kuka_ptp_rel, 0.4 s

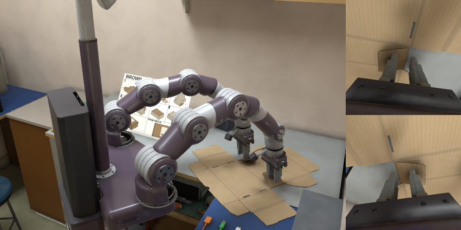R joints -5 50 15 68 -2 38 7, 595 -148 39, 15 -1 -99, 0 100 -1, 29. L joints -15 54 14 61 -4 44 17, 595 55 38, 13 1 -99, 1 100 1, 30. Torso joints 663. Camera -271 -989 874, 40 81 -44, 90 -44 -1

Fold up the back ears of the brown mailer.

R: PTP_REL {A1 -0.77, A2 1.84, A3 0.48, A4 -0.94, A5 -0.24, A6 -1.36, A7 0.98}
R: GRIP(28.8)
L: PTP_REL {A1 -0.73, A2 2.02, A3 0.23, A4 -1.24, A5 -0.21, A6 -0.97, A7 0.92}
L: GRIP(29.7)
